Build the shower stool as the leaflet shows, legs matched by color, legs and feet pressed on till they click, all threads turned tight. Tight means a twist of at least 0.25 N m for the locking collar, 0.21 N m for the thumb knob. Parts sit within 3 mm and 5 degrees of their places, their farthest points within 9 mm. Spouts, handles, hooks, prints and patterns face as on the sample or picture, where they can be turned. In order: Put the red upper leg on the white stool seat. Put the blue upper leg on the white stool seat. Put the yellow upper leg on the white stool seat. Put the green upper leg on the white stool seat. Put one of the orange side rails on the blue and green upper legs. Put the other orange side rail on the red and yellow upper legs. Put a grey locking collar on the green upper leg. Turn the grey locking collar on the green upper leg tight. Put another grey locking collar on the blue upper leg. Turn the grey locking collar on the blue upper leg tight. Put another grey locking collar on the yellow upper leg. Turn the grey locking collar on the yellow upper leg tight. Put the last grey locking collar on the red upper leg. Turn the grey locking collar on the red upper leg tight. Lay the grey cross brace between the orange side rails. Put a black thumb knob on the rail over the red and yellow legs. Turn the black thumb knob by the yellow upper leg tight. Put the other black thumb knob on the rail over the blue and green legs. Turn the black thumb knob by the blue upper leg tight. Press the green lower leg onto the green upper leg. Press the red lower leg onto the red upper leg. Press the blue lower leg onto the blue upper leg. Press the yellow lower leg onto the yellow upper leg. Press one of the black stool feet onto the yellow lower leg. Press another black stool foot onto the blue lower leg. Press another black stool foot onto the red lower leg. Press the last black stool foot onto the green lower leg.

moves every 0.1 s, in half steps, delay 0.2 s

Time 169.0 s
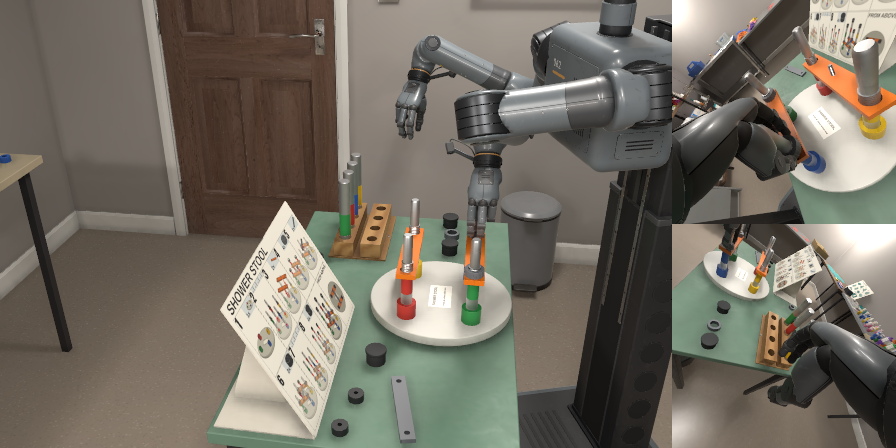C527 R551668722500600500447500415049t516514623i527580624m506580625r487540567e638643712 L575683605500600500523500597030t516476623i526429624m506430624r486458556e563600552

Lt504471490i499516495m500514495
hold
L500500500500500500500t503478493i499512497m500511496
Lt501492498i500504499m500504499e499494502
L498498501500498500500t500501500i500499500m500499500e498482506
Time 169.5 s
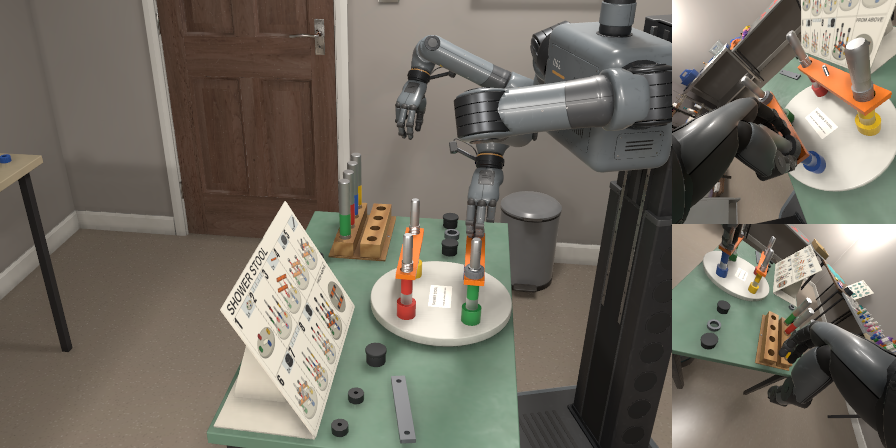C527 R551668722500600500447500415049t516514623i527580624m506580625r487540567e638643712 L575683605500600499526501596030t516476623i526429624m506430624r486458556e563600552

Lt500501500i500499500m500499500e498476512
L498496499499494502500t500501500i500498500m500498500
L498496499501468502500t500502500i500498500m500498500
L498498499502438501500t500506500i500495500m500495500r500501502e501516490
